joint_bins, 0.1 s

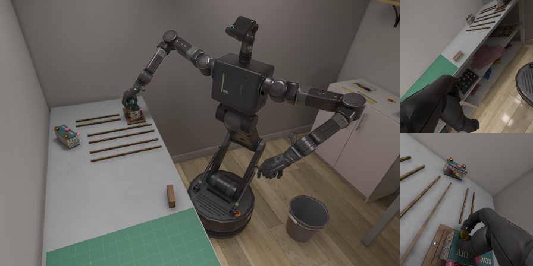R joints 50 107 -81 114 45 -41 78, 302 -582 918, 0 0 -100, 76 -65 0, 18, tips 16 29 124, 24 63 126, 6 63 125, -10 42 56, -22 42 51. L joints 43 100 -59 118 115 -42 -44, 327 377 967, 0 0 -100, -64 77 0, 52, tips 15 -1 124, 15 -93 125, 6 -44 74, -9 -40 66, -21 -39 60. Torso joints 339. Base. Camera 1196 576 1811, -66 -45 -61, -60 80 6

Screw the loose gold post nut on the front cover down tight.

130 122 130 130 125 104 153 9 128 128 128 128 128 128 128 128 128 128 128 128 128 128 128 128 128 128 128 128 128 128 139 128 128 128 128 128 128 128 128 128 128 128 128 128 128 128 128 128 128 128
